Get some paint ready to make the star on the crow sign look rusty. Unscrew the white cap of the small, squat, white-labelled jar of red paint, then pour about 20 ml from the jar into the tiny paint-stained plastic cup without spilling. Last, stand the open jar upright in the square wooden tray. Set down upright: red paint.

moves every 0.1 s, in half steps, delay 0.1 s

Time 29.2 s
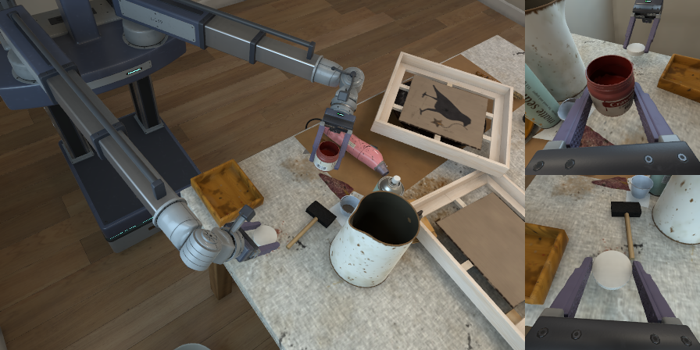C554 R518707356556567549565500424059e466665344 L553691400470541414406500533056e549665465

hold
hold
hold
R498502500 L498502500
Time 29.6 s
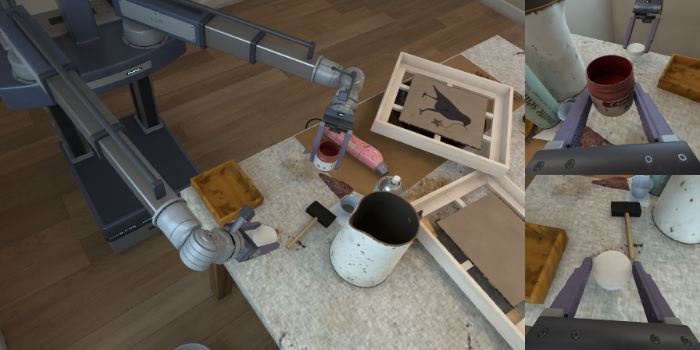C554 R518707356556567549565500424059e466665344 L553691400470540414406500533056e549665464

R498514500e498518500 L498516500e500518500
R498532500e498534500 L498532500e500534500
R498544500e500544502 L498544500e500544500
R498548500e500548502 L498548500e500548500
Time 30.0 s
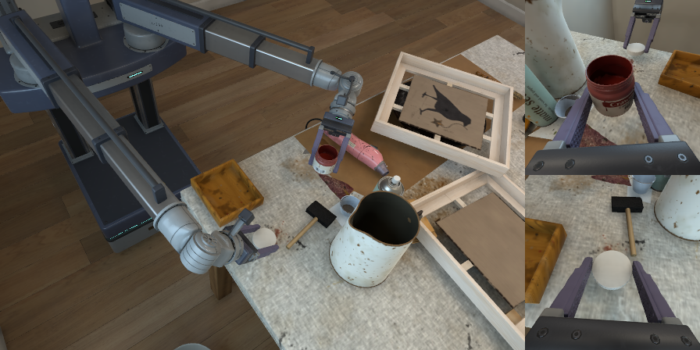C554 R517713356556567548565500424059e466671344 L553697400470541414406500533056e549671464

R498540500e498544500 L498540500e500544500
R498524500e498528500 L498524500e500528500
hold
hold
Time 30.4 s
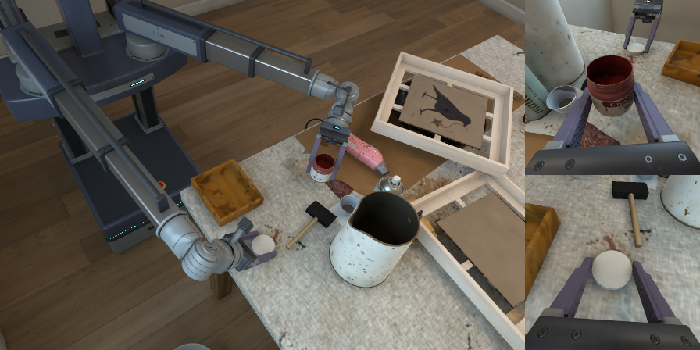C554 R517720356556567549566500424059e465677344 L553703399470540414406500533056e549677464

hold
hold
R498498500500500500511 L492498500
L477498498502498502500
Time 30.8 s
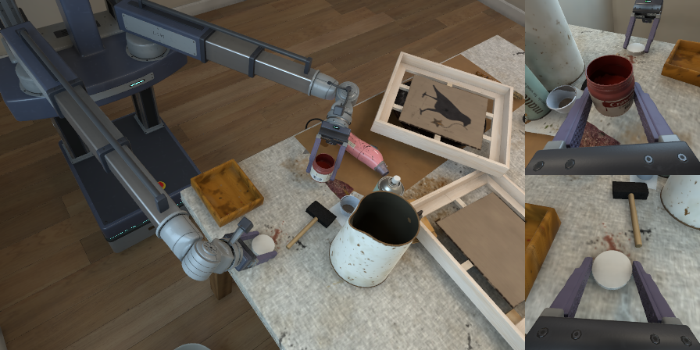C554 R517719356556567549565500424059e465677344 L552703399470541414406500533056e548677464

L451498497503498506500
L429498493504496509500
L432498474507492515500
L449498455509488525500
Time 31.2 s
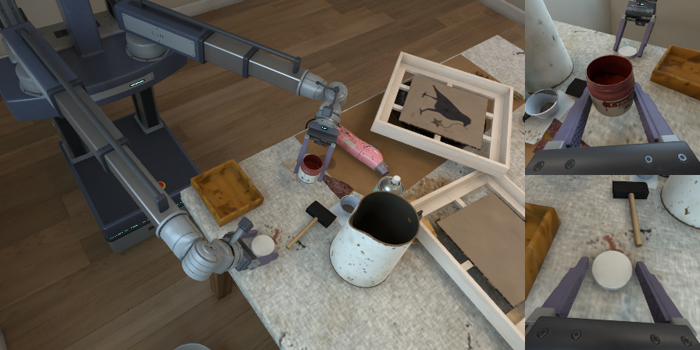C554 R517719356556567549565500424070e465677344 L541703397470541414405493530056e537677462

L491498451512486530500
R498496500 L525498461513484534500
R498490500503500495500 L552496472513482536500
R496480499506500491500 L559496478513480538500
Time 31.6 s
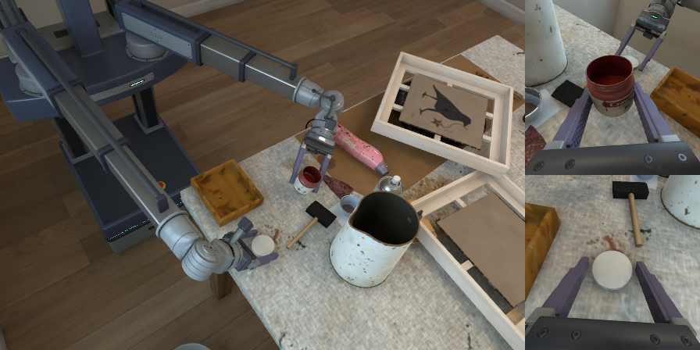C554 R517719356557566549566500424070e465677344 L544704388470542414407468517056e541677455

R493462495513500483500 L562498484513480538500
R488448492518500478500 L559500487515482536500
R483436487522500475500 L551500490515482536500
R479430484523500473500 L545500491515480536500
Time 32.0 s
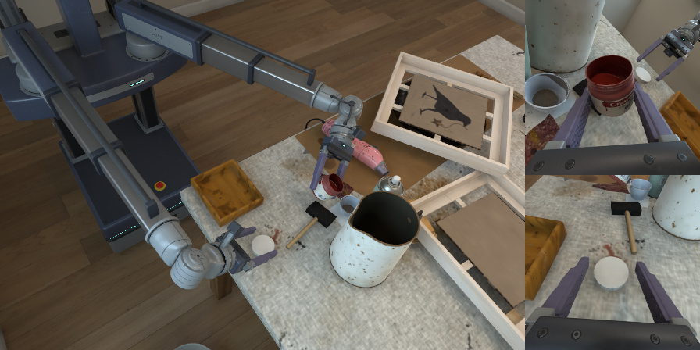C554 R515710354565552556565500424070e459677339 L556704385470542415418443501056e553677451

R474424481523500471500 L531498492515480536500
R470422479523500471500 L521498492515482536500
R464422474523500471500 L511498494512484532500
R461420469523500473500 L506498497512484528500
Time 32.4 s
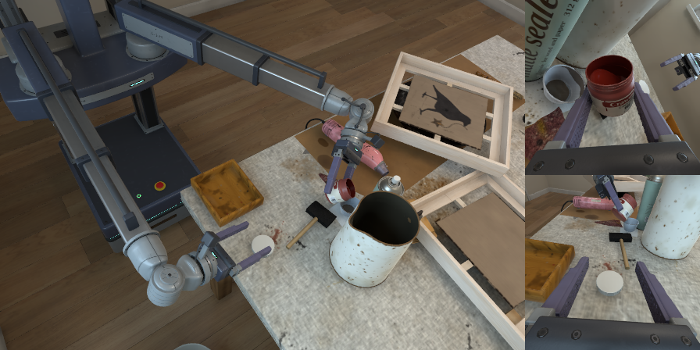C554 R510696349573529562565500424070e450677331 L562704384470543415436425485056e558677449

R457424466521500473500 L502496498510484529500
R455434466518500478500 L499496496510486529500
R462452473513500483500 L497496496509488527500
R473470479508500490500 L497496496509488525500
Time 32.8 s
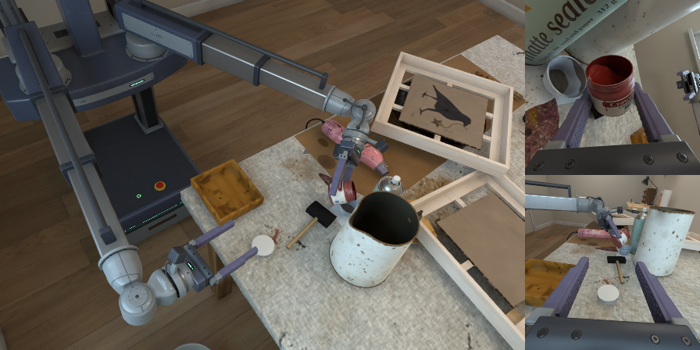C554 R501683342576509565565500424070e441677323 L562704383470543415455415473056e559677448

R486484490 L498496498505492515500
L498496500502496508500
L498496500501498504500
L498496500501498504500
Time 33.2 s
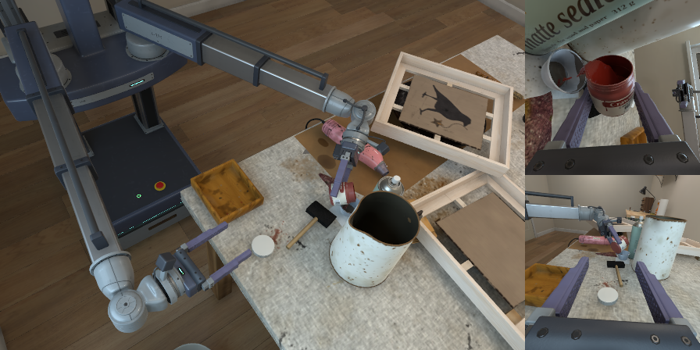C554 R500682341576507565565500424070e439677322 L562704382470543415463412469056e558677448

L498496500501498504500
L496496501501498504500
L496496501501498504500
hold
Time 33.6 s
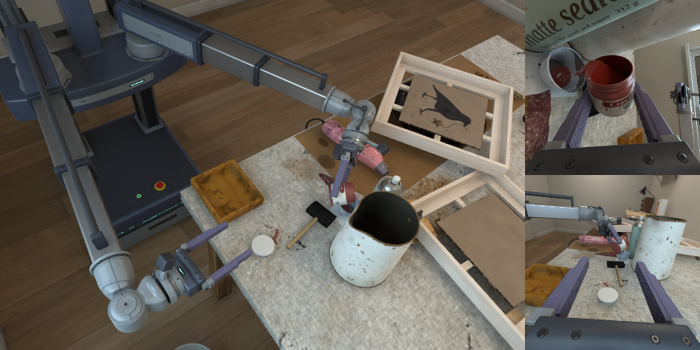C554 R500682341576507565565500424070e439677322 L561704382470543415466412468056e558677448

L498496500501498504500
L498496500501498504500
L498496500501498504500
L498496500501498504500
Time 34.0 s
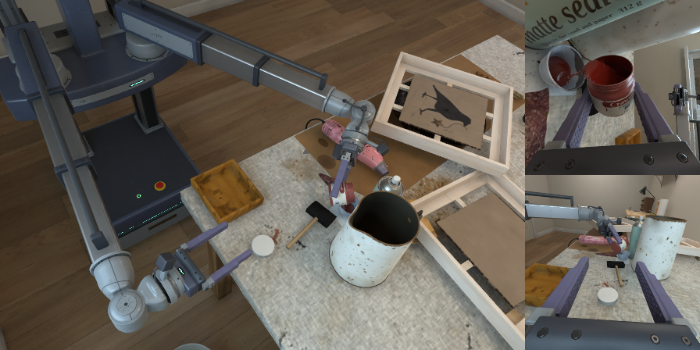C554 R500682341576507565565500424070e439677322 L561704382470542415469411467056e558677448

L498496500501498504500
L498496500501498504500
L498496500501498504500
L500498500501498504500
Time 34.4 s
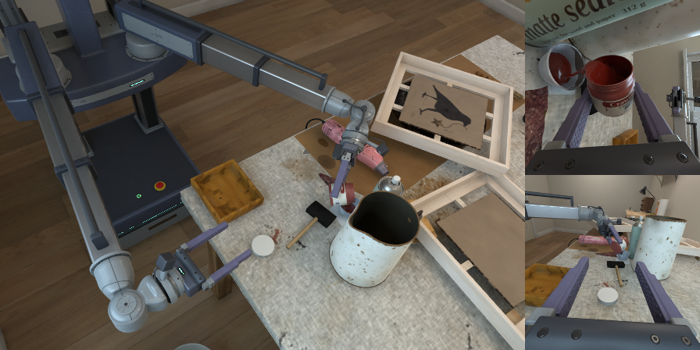C554 R500682341576507565565500424070e439677322 L561704382470542414472410466056e558677448

L500498500501498504500
L500496500501498504500
L498496500501498504500
L498496502501498504500
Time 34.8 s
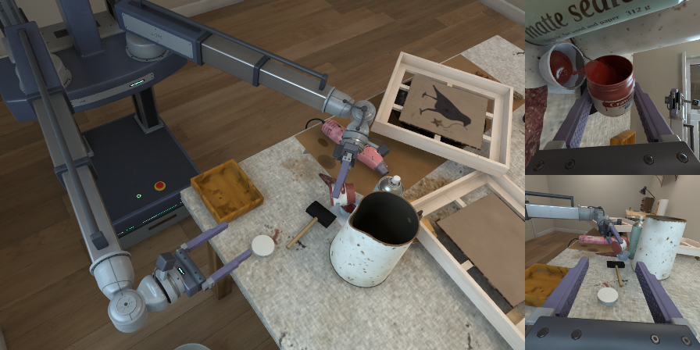C554 R500682341576507565565500424070e439677322 L561704382470542414475410464056e558677447

L498496502501498504500
hold
L498498502496504491500
L499498504492512477500
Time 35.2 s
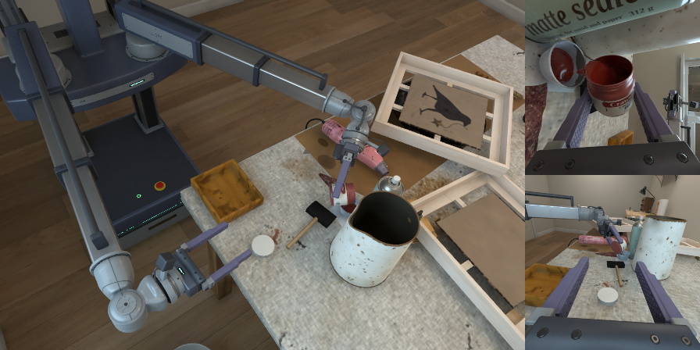C554 R500682341576507565565500424070e439677322 L561704382470542414475410464056e558677448

L501500506487518462500
L502500508485522454500
L498498511483524452500
L494496509483524454500
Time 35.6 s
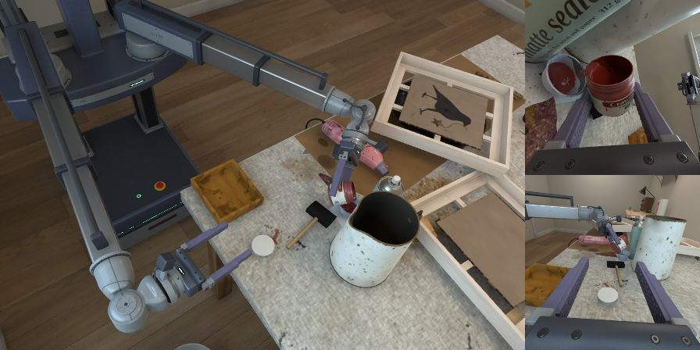C554 R500682341576507565565500424070e439677322 L562704383470543415445420479056e558677449

L489496508484522458500
L483496507484520460500
L469494510485518462500
L458494512485518462500
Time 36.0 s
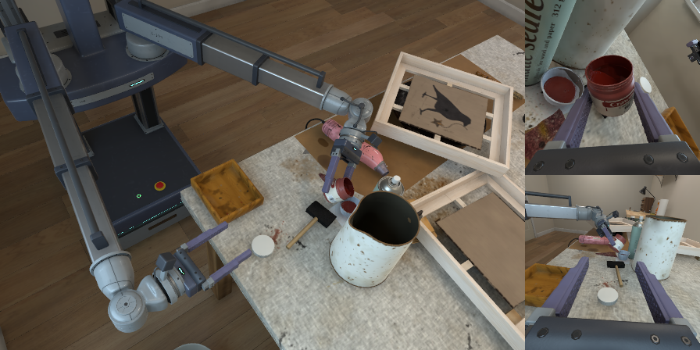C554 R500682341576507565565500424070e439677322 L558704385470542415422438497056e555677450

L447494512485518462500
L441492513485520462500
L438494516485520464500
L439494522485518464500
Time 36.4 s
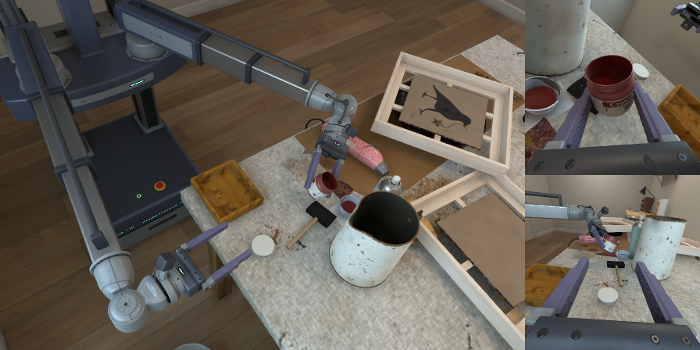C554 R500682341576507565565500424070e439677322 L547704387470542414409462514056e544677454

L444496529485518462500
L456496537485518462500
L493496546488518468500
L530496551489514474500
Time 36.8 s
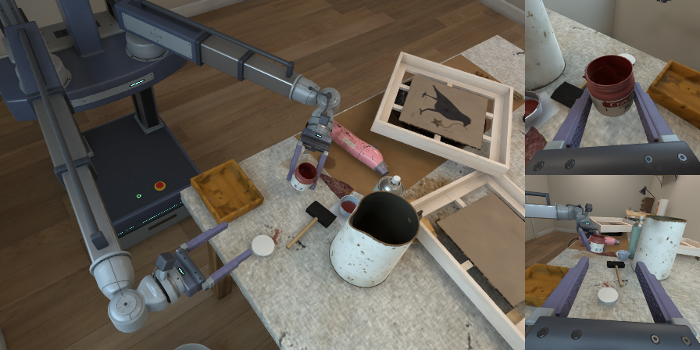C554 R500682341576507565565500424070e439677322 L539703394470541414405488528056e536677460

L562496539492510481500
L570496517495506487500
L556498504
L533496502499502496500
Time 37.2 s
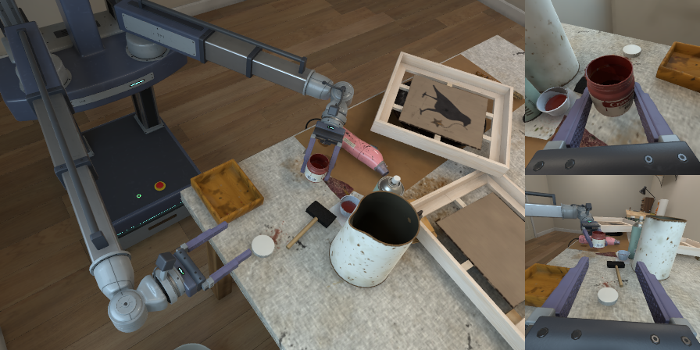C554 R500682341576507565565500424070e439677322 L552703399470541414406499533056e548677464

L513496504
hold
hold
hold
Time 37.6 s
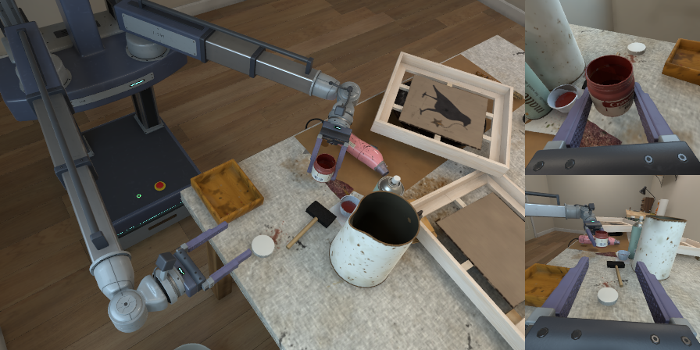C554 R500682341576507565565500424070e439677322 L553703400469541414406500533056e550677464

hold
hold
hold
hold
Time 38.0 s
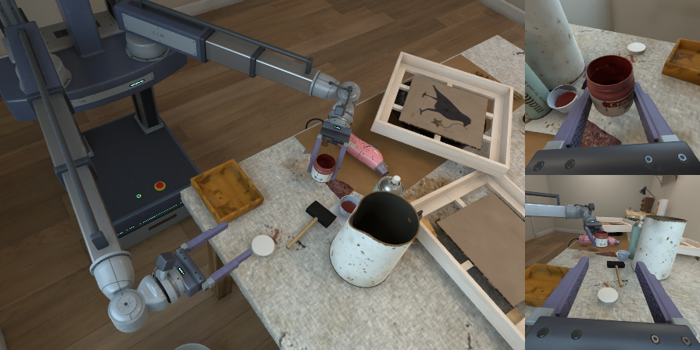C554 R500682341576507565565500424070e439677322 L553703400469541414406500533056e550677464

hold
hold
hold
hold
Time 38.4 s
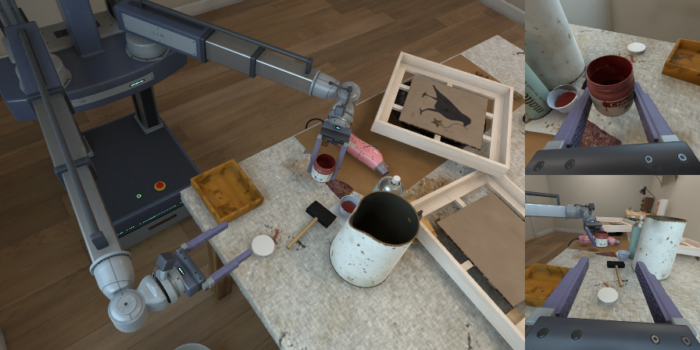C554 R500682341576507565565500424070e439677322 L553703400469541414406500533056e550677464

hold
hold
hold
hold
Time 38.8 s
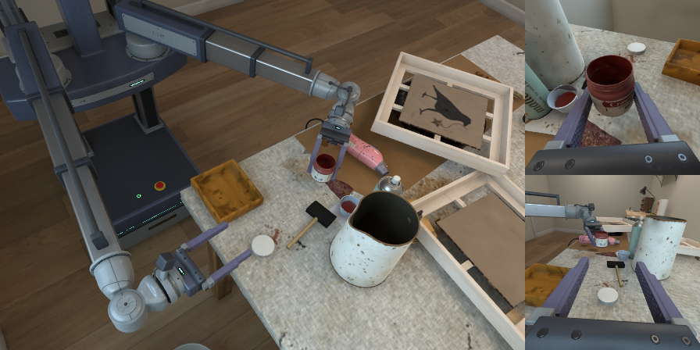C554 R500682341576507565565500424070e439677322 L553703400469541414406500533056e550677464

hold
hold
hold
hold
